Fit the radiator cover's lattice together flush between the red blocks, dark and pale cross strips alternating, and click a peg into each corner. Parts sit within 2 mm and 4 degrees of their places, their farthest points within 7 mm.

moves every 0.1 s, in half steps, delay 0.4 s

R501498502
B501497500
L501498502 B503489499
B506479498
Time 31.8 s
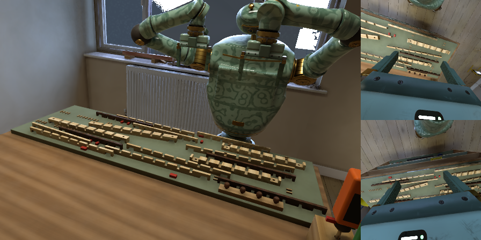C524 R513547494501600500595499470110e456519527 L567544444500600500595500469110e639499449

B509468496
R496502501 L496500501 B511458495
B513449495
B515443494
B517438494
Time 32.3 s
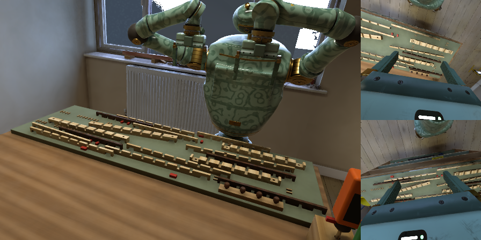C524 R507547494500600500595500470110e451519528 L561544444500600500595500469110e634498449

B518435493
B518433493
B518434493
B517437493
B516441494
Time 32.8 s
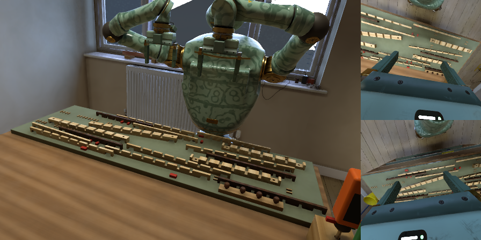C524 R476547497500600500595499468110e423519532 L529544446500600500594500467110e604499450

B514447494
B512455495
B510464496
B507474498
B504485499
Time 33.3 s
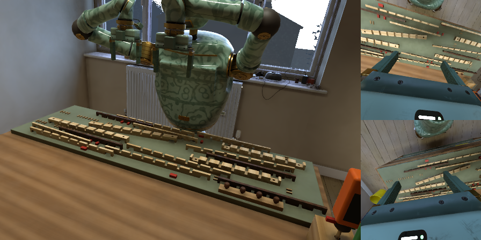C524 R440547502501600500594499465110e387520538 L491544450500600500594500465110e566499452

hold
hold
R503498500
hold
hold
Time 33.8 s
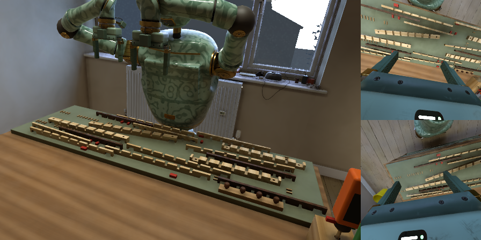C524 R424547505501600500593499464110e369520542 L475544452500600500593500464110e547499453

hold
hold
E506500
E526500
E556499
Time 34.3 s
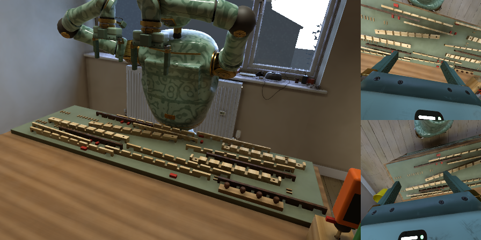C524 R424547504501600500593499464110e369519542 L475544451500600500593500464110e547499453

E581499
E588498
E572499
hold
hold
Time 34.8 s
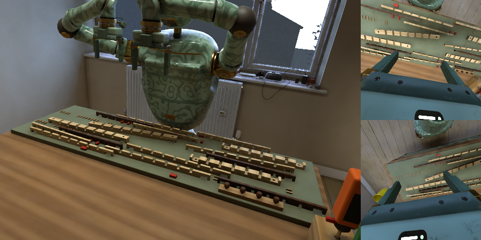C524 R424547504501600500593499464110e369519542 L475544451500600500593500464110e547499453

hold
hold
hold
hold
hold
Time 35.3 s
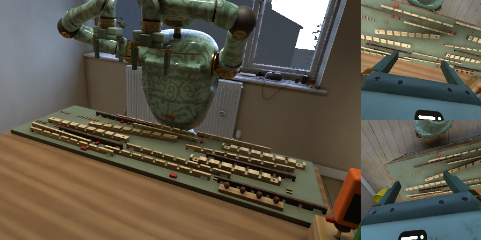C524 R424547504501600500593499464110e369519542 L475544451500600500593500464110e547499453

L503504495500506500460
L503510489500514500460
L505518480500522500460
L507524471500530500460
L508530467500536500460
L510532465500540500484
L510532465500540500500
L510532465498540500500
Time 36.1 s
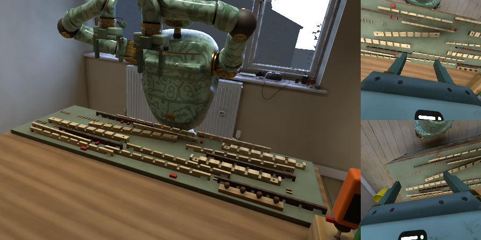C524 R424547504501600500593499464110e369519542 L476546449500600500590500456069e547501451

L510532465498540500500
L512532464500538500500
L510532465500538500500
L510532465498540500500
L510532465498540500500
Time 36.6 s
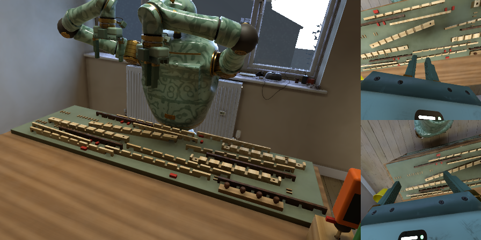C524 R424547504501600500593499464110e369519542 L478554440500600500569500427022e549512445

L510532465500538500500
L510532465500538500500e501550489
L510532465500540500500
L510532465498540500500
L510532465498540500500
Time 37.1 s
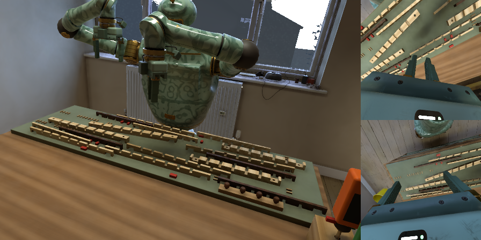C524 R424547504501600500593499464110e369519542 L481563430500600499538500407022e551524441

L510536465498538500500
L510544465500538500500
L510562467500538500500
L510578467498538500500
L508590475498530500500e497582505
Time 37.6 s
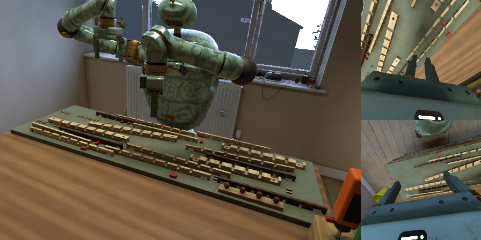C524 R424547504501600500593499464110e369519542 L483572420500600500502500400022e551536439

L504594484498520500500
L502576493
L501550498
L500524500500500500500
hold
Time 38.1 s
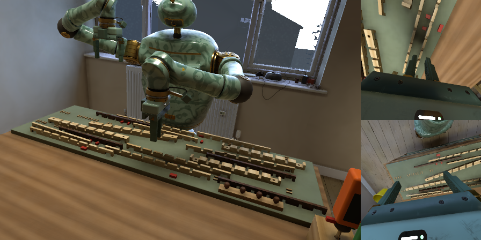C524 R424547504501600500593499464110e369519542 L486590411500600500470500405022e550553439

hold
hold
L502498501
hold
L500506502
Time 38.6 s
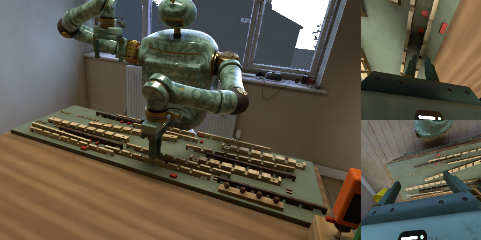C524 R424547504501600500593499464110e369519542 L486602410500600500466500406022e550562440

L499520502500502498500
L499528502
L500526500
L500518500
L500508500
L500504502
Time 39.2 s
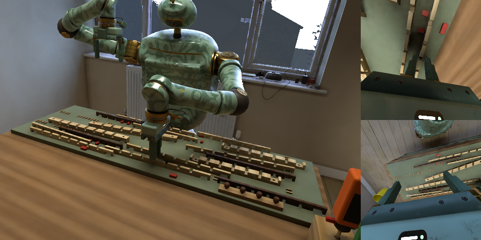C524 R424547504501600500593499464110e369520542 L486604410500600500465500406022e550563441

L500500502
hold
L500498500500500500478
hold
hold
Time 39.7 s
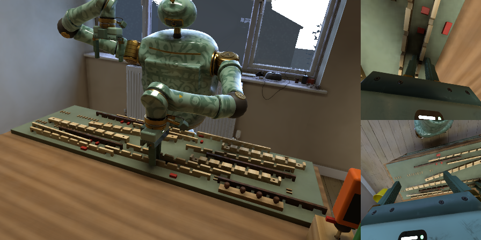C524 R424547504501600500593499464110e369519542 L486608410500600500465500406022e550565441

hold
L500496502
L500486502
L500474500
L501460496
L502452483
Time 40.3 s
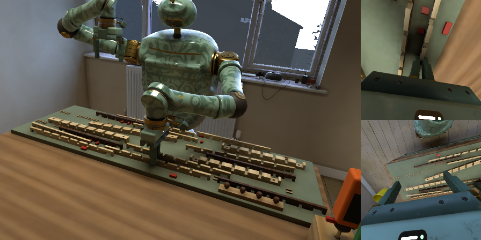C524 R424547504501600500593499464110e369520542 L486608410500600500465500406007e550565441

L503460456500502500500
L505478429
L504496419
L504510427498502500500
L502518452
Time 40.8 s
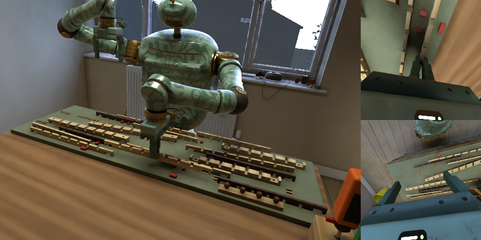C524 R424547504501600500593499464110e369519542 L486601408500600500465500406008e549560440

L502522477
L502516493
hold
hold
L500498500
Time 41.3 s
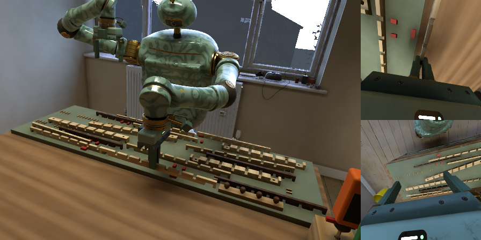C524 R424547504501600500593499464110e369519542 L487600391500600501463500407008e538557441

hold
hold
hold
hold
L500496502
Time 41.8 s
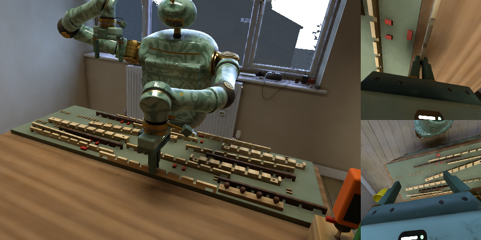C524 R424547504501600500593499464110e369519542 L487602390500600500463500407008e538558441

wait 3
L500514502
L500532502
L500542502
L502542500
L500532500
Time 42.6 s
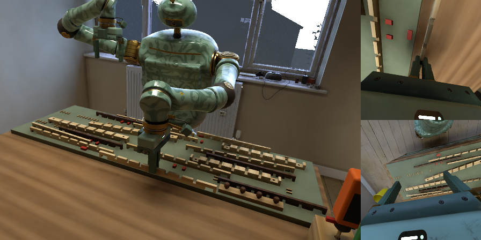C524 R424547504501600500593499464110e369520542 L487602390500600499463500407008e538557441

L500522502
hold
hold
hold
hold
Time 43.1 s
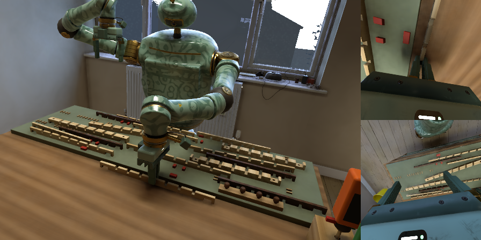C524 R424547504501600500593499464110e369520542 L487612390500600500463500407008e537562442

L500500500500500500512
L500498500
L500496502
L500492502
L500484502
L500470500
L500452502
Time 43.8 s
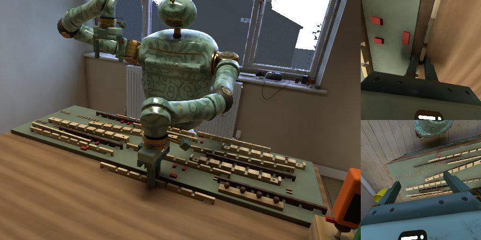C524 R424547504501600500593499464110e369520542 L487613390500600500463500407020e537563442

L504442507500500500503
L513446534
L524458562
L533476582500502500500
L537488590
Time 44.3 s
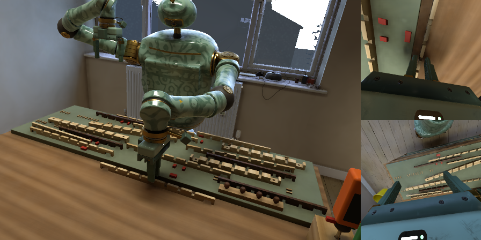C524 R424547504501600500593499464110e369520542 L487607390500600499463499407020e538560442

L534502588
L530512579504502499500
L519520553
L509522527
L502516510
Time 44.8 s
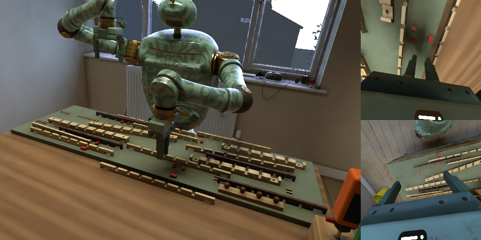C524 R424547504501600500593499464110e369520542 L493597406500600498463498407023e555560440

L501508504
hold
hold
L500512500
L500526500
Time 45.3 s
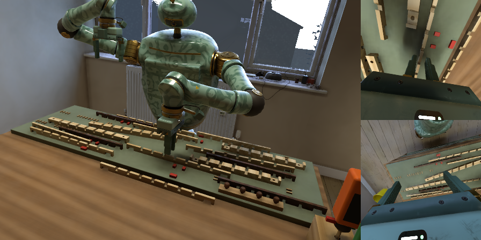C524 R424547504501600500593499464110e369520542 L497602417500600499462499408023e564562441

L500530500
L500524502
L500512502
L500504502
L500500500
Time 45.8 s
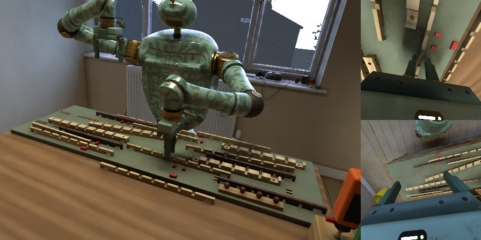C524 R424547504501600500593499464110e369520542 L497605417500600500462500408023e564564441

L500500500500500500478
hold
hold
hold
L502496501
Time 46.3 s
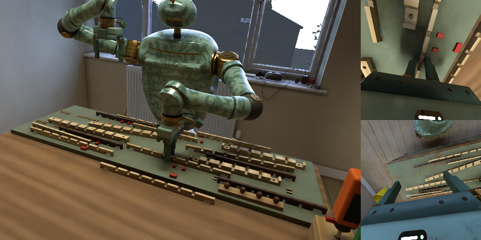C524 R424547504501600500593499464110e369519542 L497608417500600500462500408023e564567442

L502482501e500496500
L502468500
L513456495
L534456487
L564466476
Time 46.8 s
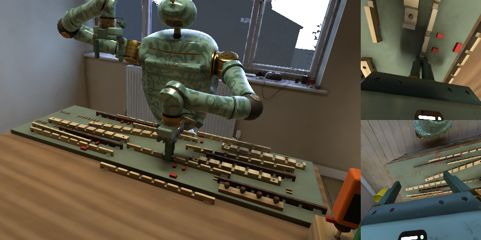C524 R424547504501600500593499464110e369520542 L497608417500600500462500408007e564567442

L589480467
L600492463500498500500
L601498460
L601500460e559506522
L601498460
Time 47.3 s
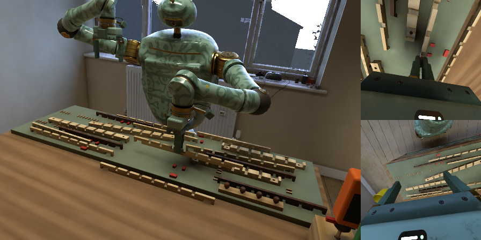C524 R424547504501600500593499464110e369519542 L507598413500600500462500408007e569561442

L601500460
L599500461
L596506464500498500500
L588512466
L562524476
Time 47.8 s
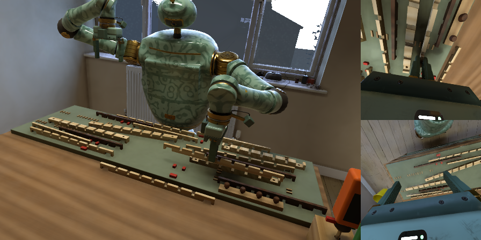C524 R424547504501600500593499464110e369520542 L533598403500600500462500407007e586561447

L534534487
L514536497
L504532499
L498522500
L498512500
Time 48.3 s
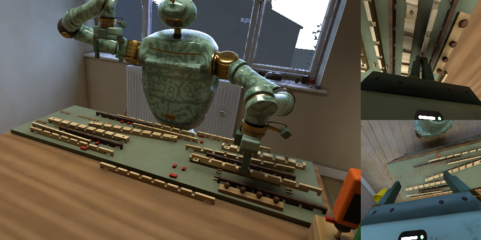C524 R424547504501600500593499464110e369520542 L554602395499600500463500407007e595561452

L499504502
hold
hold
hold
L500498500500500500512
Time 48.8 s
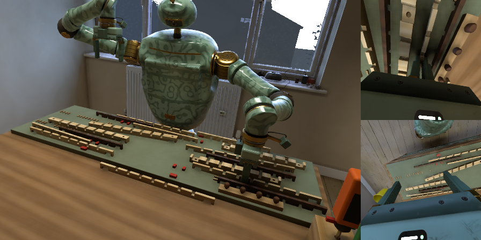C524 R424547504501600500593499464110e369520542 L555608394500600500463500407007e596565453

hold
L500496500
L500494502
L500482502
L501468506
L501454529500498500500
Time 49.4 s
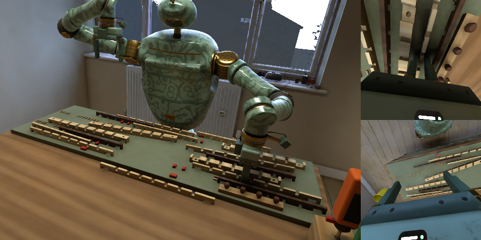C524 R424547504501600500593499464110e369520542 L555608394500600500463500407019e596565453

L502452559500496500503
L505466585500494500500
L507484601502492500500
L507498603502492501500
L505506594502494501500
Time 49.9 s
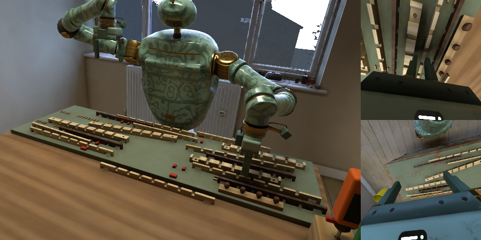C524 R424547504501600500593499464110e369520542 L555601398500600499464499407019e598562454

L504518565502496501500
L503524536
L501518514502498500500
hold
hold
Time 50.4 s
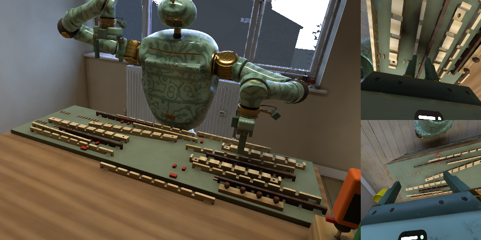C524 R424547505501600500593499464110e369520542 L557599422500600499470499405022e612555465

hold
L500514500
L498528500
L499530502
L500522502
L500514502
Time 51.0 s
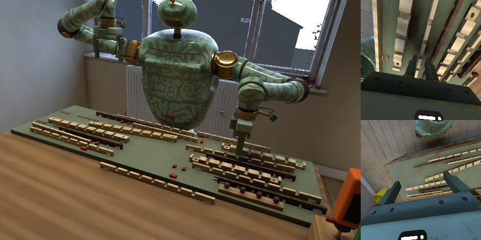C524 R424547504501600500593499464110e369520542 L557602425500600500471500404022e614555468

L500506500
hold
hold
L500498500500500500478
hold
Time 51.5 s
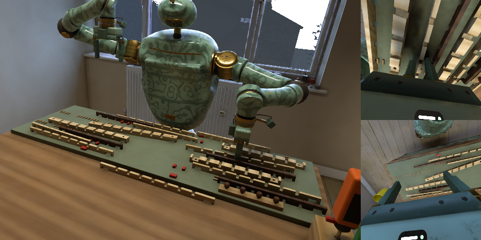C524 R424547504501600500593499464110e369520542 L557608425500600500471500404022e614557468

hold
hold
L500496502
L500484502
L502468501
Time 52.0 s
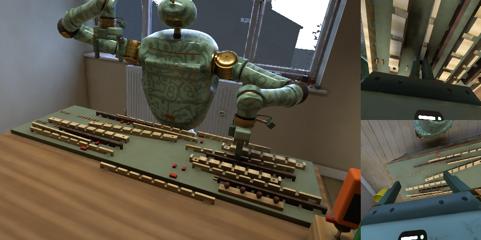C524 R424547504501600500593499464110e369520542 L557609424500600500471500404007e614557468

L513454495500502500500
L528452489500504500500
L552470479500508500500
L569496472500512500500
L556520478500510500500
L530536488
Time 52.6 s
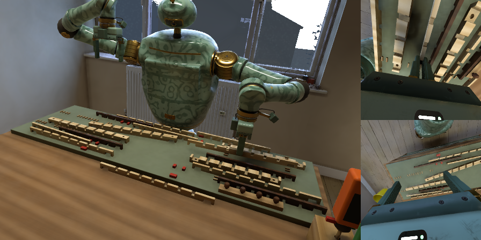C524 R424547504501600500593499464110e369520542 L558601424500600500470500405008e615555468

L509540496
L502534500
L500522502
L500512502
hold
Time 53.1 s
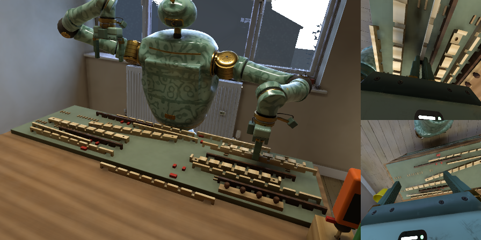C524 R424547504501600500593499464110e369520542 L570604419500600500464500407008e618552473

hold
hold
L500500500500500500512
hold
L500498500
L500494502
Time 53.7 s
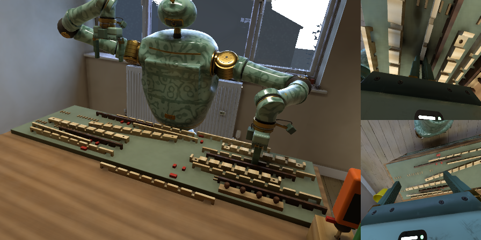C524 R424547504501600500593499464110e369520542 L570609419500600500464500407008e618553473

L499480502
L500466506
L498456532
L497454563500500500503
L494466590
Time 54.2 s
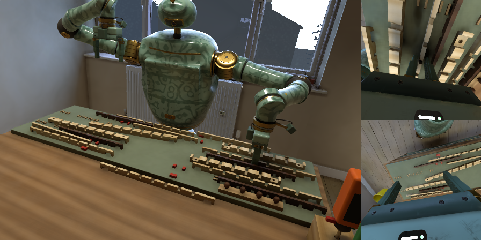C524 R424547504501600500593499464110e369520542 L570608419500600500464500407020e618553473

L493482605
L494498607
L494508598
L495518569
L497524538
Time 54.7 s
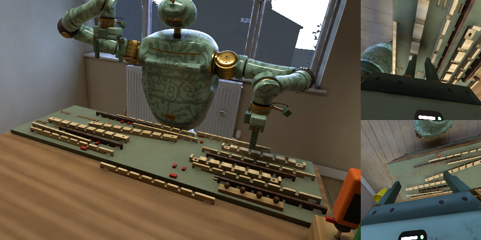C524 R424547504501600500593499464110e369520542 L569599433500600499464499407023e623546479

L500518515
hold
hold
hold
hold
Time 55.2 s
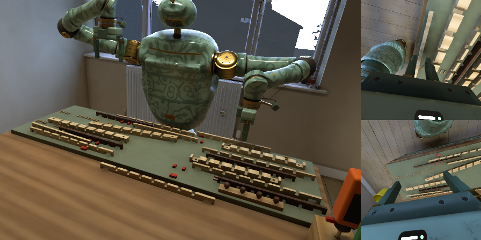C524 R424547504501600500593499464110e369520542 L568602451500600500464500407023e627536490

hold
hold
L500500500
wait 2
L500500502
hold
L500508502
L500520500
L500528500
L500526500
L500518502
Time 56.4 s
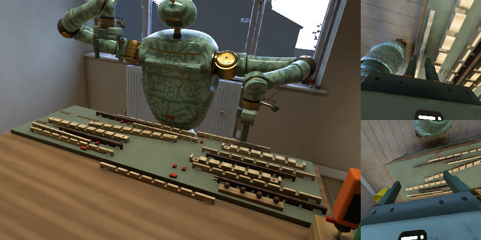C524 R424547504501600500593499464110e369520542 L568603451500600500464500407023e627536490

L500508502
hold
hold
L500500500500500500478
hold
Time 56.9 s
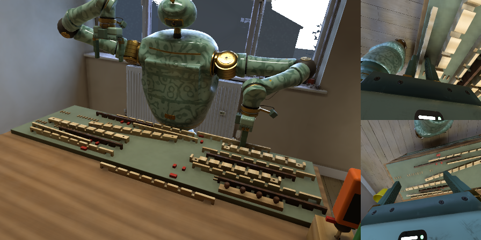C524 R424547504501600500593499464110e369520542 L568609451500600500464500407023e627537489

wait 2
L500496502
L500484502
L502470500
L512456497
L525450494
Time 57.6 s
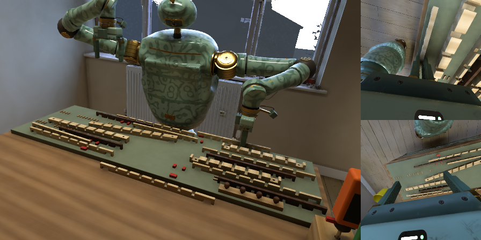C524 R424547504501600500593499464110e369520542 L568609451500600500464500407008e627537489

L550468485
L567496479
L555522482
L529536491
L510540498
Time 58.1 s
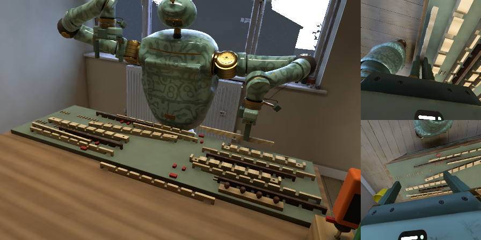C524 R424547504501600500593499464110e369520542 L571601450500600500464500407008e628533493

L502534501
L500522502
L500510500
L498504500
hold
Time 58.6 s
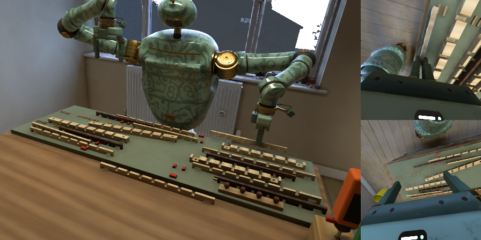C524 R424547504501600500593499464110e369520542 L581606447500600500464500407008e629530497

hold
hold
R505504495500506500460 L500500502500500500512
R510510489500512500460 L500498502
R517518479500520500460 L500498500
R522524472500528500461 L500494500
